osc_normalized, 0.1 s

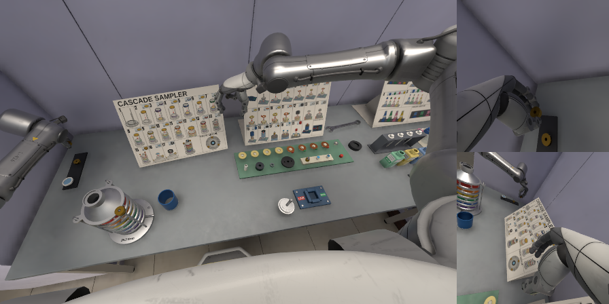R 601 -100 1072, 0 0 -100, 51 86 0, 57, tips 13 14 134, 25 88 136, 7 88 135, -11 44 71. L 699 608 905, 0 0 -100, -79 -61 0, 17, tips 16 -34 134, 26 -68 135, 6 -66 134, -11 -45 61. Base. Camera 129 -10 1483, 58 -9 -81, -16 -99 0

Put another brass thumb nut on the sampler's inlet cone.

[0.000, 0.000, 0.000, 0.000, 0.000, 0.000, -0.10, 0.000, 0.000, 0.000, 0.000, 0.000, 0.000, 0.000, 0.000, 0.000, 0.000, 0.000, 0.000, -0.029, -0.033, 0.080, -0.008, 0.002, -0.123, 0.96, 0.000, 0.000, 0.000, 0.000, 0.012, -0.002, 0.000, 0.000, 0.000, 0.000, -0.009, -0.001, 0.000, 0.000, 0.000]
